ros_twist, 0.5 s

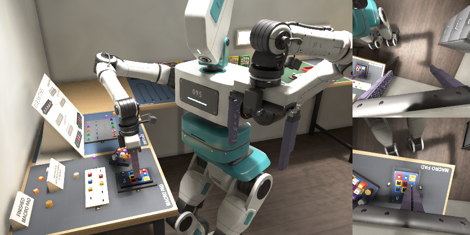R 404 -44 846, -3 8 -100, 42 91 6, 3. L 343 398 1126, 0 0 -100, 0 100 0, 128. Base. Camera 857 723 1492, -58 -69 -43, -76 65 -1

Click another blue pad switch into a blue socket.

right_twist: {linear: {x: 0.000, y: 0.002, z: -0.010}, angular: {x: 0.00, y: 0.00, z: 0.02}}
right_gripper: {position: 0.000}
left_twist: {linear: {x: 0.000, y: 0.000, z: 0.000}, angular: {x: 0.00, y: 0.00, z: 0.00}}
left_gripper: {position: 0.128}
cmd_vel: {linear: {x: 0.000, y: 0.000}, angular: {z: 0.000}}
